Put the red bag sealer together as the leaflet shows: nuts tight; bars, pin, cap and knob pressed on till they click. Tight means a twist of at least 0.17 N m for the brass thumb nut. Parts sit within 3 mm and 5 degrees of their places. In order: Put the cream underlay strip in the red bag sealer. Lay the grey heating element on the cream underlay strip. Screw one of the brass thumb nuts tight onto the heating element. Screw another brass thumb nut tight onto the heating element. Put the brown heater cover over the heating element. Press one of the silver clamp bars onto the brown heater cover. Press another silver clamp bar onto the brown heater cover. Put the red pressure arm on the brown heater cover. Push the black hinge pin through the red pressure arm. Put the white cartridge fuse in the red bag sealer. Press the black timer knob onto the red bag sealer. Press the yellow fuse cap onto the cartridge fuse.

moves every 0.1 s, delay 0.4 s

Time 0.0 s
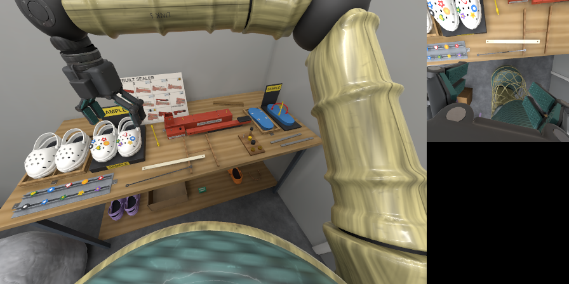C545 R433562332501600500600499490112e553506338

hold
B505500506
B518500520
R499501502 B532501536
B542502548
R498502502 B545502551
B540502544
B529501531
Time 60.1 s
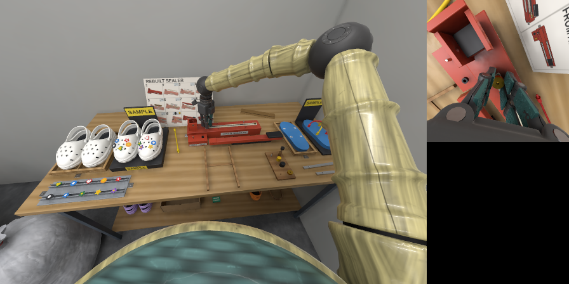C545 R491632418500600501579499561021e571520345

R498499499500550500500
R498498499500550501500
R498498499500551501500e475484491
R498498499500551500500
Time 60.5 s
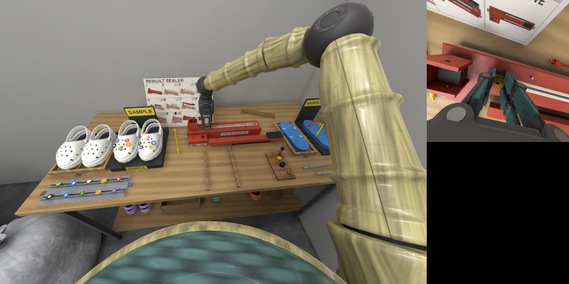C545 R491632418500600501599500488021e563513342

R498499499500551500500e473486490
R497498499500551501500
R497498499500549501500
R497498499500539500500
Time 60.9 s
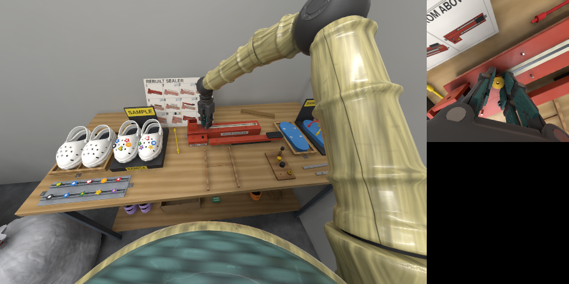C545 R491633418500600501562501422021e552506339

R497498499500526500510e484495494
hold
R498498499500498500500
R500500499500479500500
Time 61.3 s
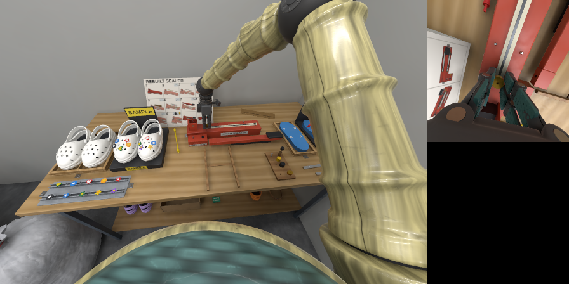C545 R491633418500600501493501400021e539502335

R500501499500461500500e525508508
R501501500500452500500
R501500501500450500500e530513511
R500500500500450499500
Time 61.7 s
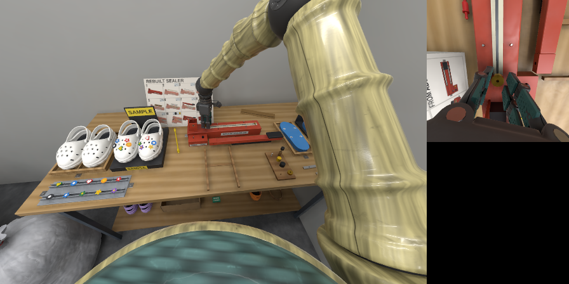C545 R491632418500600501479501402031e539501334

R500499500500449499500e528515510
R500500500500449500500
R501500500500450500500e526517509
R500500500500450500500
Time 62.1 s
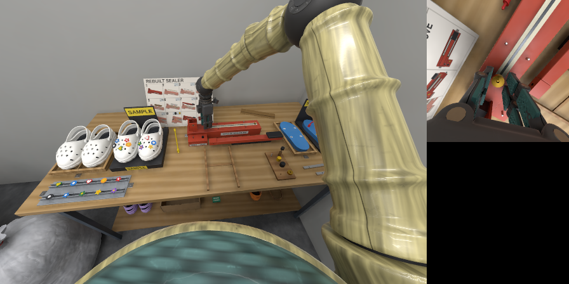C545 R491632418500600501553501415031e553507339

R500500500500449499500e522518508
R500500500500449499500
R500501499500450500500e519518507
R500500500500450500500
